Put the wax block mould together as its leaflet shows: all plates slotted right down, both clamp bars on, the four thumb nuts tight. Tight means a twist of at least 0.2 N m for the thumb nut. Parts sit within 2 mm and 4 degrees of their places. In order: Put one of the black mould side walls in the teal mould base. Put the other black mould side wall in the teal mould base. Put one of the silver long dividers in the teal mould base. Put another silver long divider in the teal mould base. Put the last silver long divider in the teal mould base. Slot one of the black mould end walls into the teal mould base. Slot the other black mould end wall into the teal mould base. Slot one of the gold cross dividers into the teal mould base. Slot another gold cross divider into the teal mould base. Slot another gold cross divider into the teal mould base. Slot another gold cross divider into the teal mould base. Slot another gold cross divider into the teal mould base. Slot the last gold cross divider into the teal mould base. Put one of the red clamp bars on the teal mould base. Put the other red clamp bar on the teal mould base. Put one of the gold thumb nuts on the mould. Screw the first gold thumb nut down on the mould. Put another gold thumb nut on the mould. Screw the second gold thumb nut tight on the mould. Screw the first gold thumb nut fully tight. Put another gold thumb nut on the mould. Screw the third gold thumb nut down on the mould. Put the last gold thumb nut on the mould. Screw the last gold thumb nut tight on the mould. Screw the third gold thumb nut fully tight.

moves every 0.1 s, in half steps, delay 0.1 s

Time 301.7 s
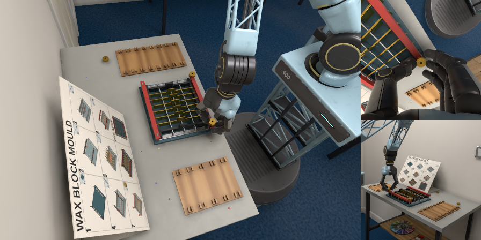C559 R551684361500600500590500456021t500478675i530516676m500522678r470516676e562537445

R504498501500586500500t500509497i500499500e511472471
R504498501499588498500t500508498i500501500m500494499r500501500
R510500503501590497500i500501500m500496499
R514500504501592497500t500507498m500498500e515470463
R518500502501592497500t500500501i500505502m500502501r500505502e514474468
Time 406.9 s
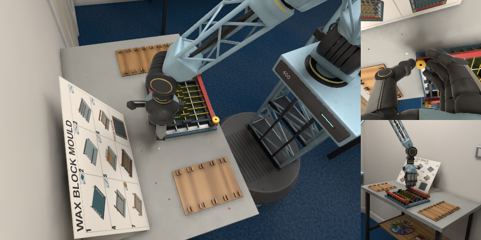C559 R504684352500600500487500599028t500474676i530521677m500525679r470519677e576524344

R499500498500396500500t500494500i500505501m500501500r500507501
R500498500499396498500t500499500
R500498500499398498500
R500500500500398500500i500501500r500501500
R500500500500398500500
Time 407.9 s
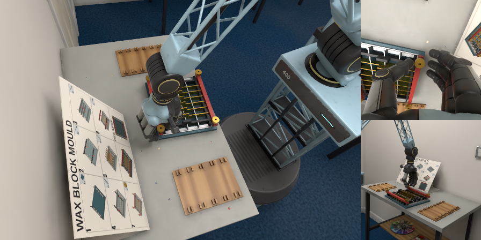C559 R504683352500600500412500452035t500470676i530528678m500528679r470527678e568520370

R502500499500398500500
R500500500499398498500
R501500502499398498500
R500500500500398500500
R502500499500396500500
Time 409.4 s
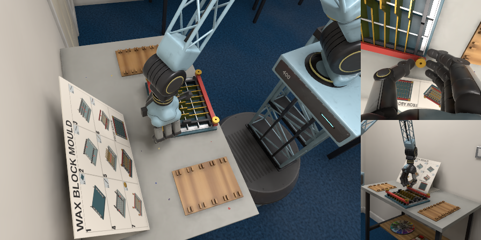C559 R504684352500600501544500410026t500474676i530523678m500522679r470523678e561522392

Rt500501500i500499500m500498499r500499500
Rt500504498i500498499m500496498r500499499
R500500500500506500500t500508496i500497498m500494497r500497498
R500500500500542500500t500509496i500496498m500493497
R500500500501582502500t500509497m500492498r500497499
R500498500501602502500t500510497i500497500m500491498r500497500
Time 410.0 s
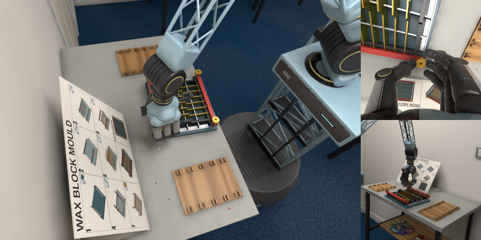C559 R504684352500600500532500405021t500477675i530518676m500522678r470519676e562522390

R499498498500606500500t500511497i500497500r500497500
R499500498500606500500m500490497
R499500498501606502500r500498499
R499498496501606502500t500510497r500499500
R499500496500606500500t500509497m500492497
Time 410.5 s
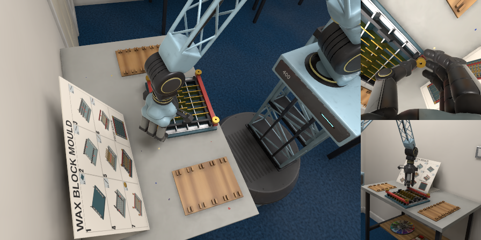C559 R504684353500600500440500420020t500477675i530515676m500521678r470515676e566520377

R499500496500604500500t500508498i500501501m500493498r500501501
R499500496500604500500
R497500497501606502500t500507497i500502500m500494498r500502500
R497500497501606502500t500506498r500502500
R497500497501606502500i500502500m500495499
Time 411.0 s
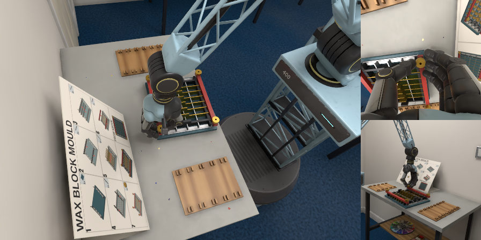C559 R504684353500600500400500505021t500476676i530516677m500520678r470516677e569520365

R497500497500606500500t500507498
R495500498500604500500t500508497i500499500
R496502499500604500500i500499500m500494498r500499500
R501502502502606499500
R506502506502606499500
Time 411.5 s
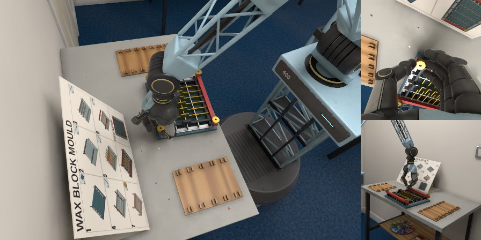C559 R503684352499600500448500586021t500477675i530517677m500521679r470517677e573522351

R505502502502606499500
R507502502500598500500
R506502500500562500500
hold
hold
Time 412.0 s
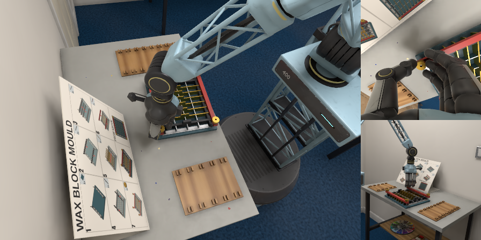C559 R503684352499600500531500595019t500479674i530516677m500521678r470516677e577526339

hold
R506502498499500498500t500502499m500496499
Rt500499500m500499500
Ri500501500m500501500r500501500
R506502498500492500500
R506502498500456500500t500499500i500502500m500501500r500502500
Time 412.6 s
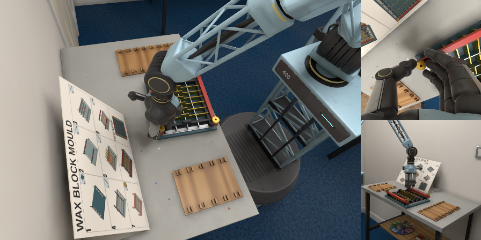C559 R503684352499600500533500594021t500478675i530516677m500522679r470516677e577526339

R504500501499418498500i500502500m500501500r500502500
R503500501499398498500t500495500i500506500m500505500r500506500
R501500502500396500500t500493501i500508501m500506500r500508501
R500500500500396500500t500492501i500507501m500505500r500507501
R500500500500396500500t500496501i500505501r500505501
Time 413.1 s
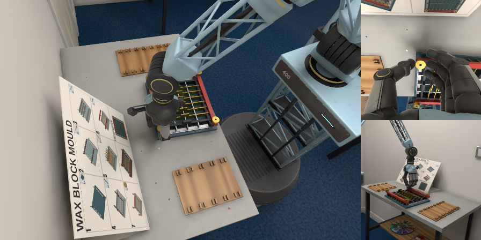C559 R504684352500600501464499593030t500473675i530522677m500526678r470522677e574523348

R500500500499398498500t500500501m500500499
R500498500499398498500t500501500
R500498500500398500500m500499500
R500500500498398501500
R500500500499398498500
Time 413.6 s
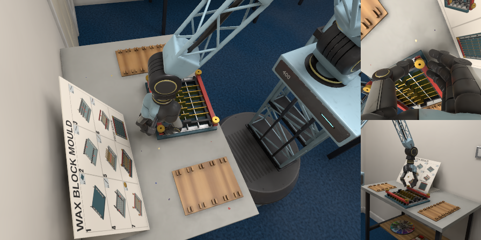C559 R504684352500600501403499524035t500470676i530527678m500528678r470527678e571520361

R500500500499398498500
R500500500499398498500
R500500500500398500500
R500500500500398500500
R502500499499398498500
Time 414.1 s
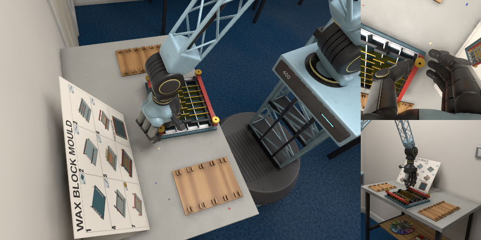C559 R504684352500600501425500434034t500470676i530527678m500528678r470527678e567520374

R500500500499398498500
R500500500497398499500
R500500500498398501500
R501500502500404500500
R502500499500440500500
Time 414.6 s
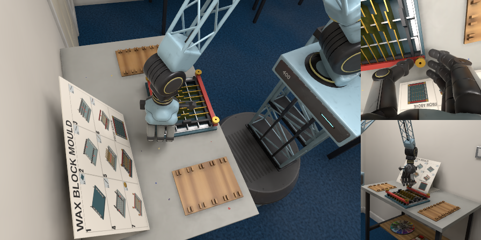C559 R504684352500600500512500401034t500470676i530527678m500528678r470527678e563521387

hold
hold
R500500500
R498500501500500500500t500501500i500499500m500498500r500499500
Rt500505500i500496500m500495500r500496500
